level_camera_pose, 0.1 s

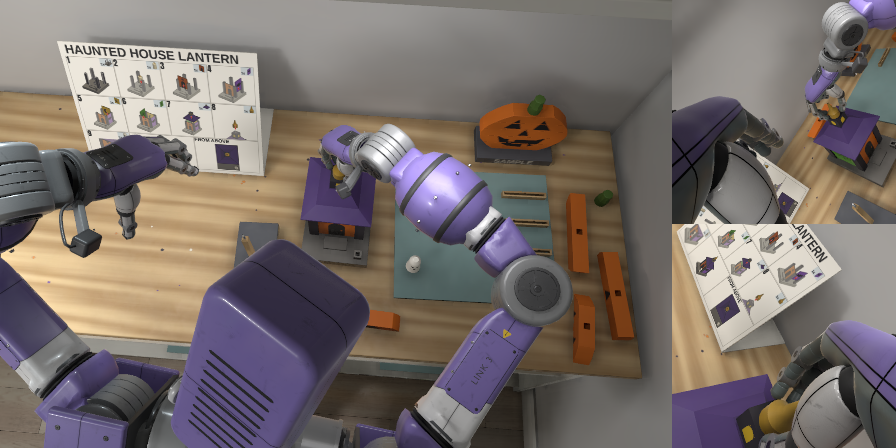R 5 909 474, 1 100 -1, -59 1 81, 31, tips 15 24 125, 24 69 125, 6 70 125, -10 40 66. L -239 645 294, 0 100 0, -59 0 -80, 96, tips 15 12 123, 21 -106 124, 4 -106 125, -13 -107 122. Base. Camera 1146, 0 93 37, 100 0 0
R501727369501600499441501581031t500500500i500500500m500500500r500500500 L440661324500600500441500420096t500500500i500500500m500500500r500500500 B500500500

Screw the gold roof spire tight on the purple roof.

R501727369501600499415502552031i500499500
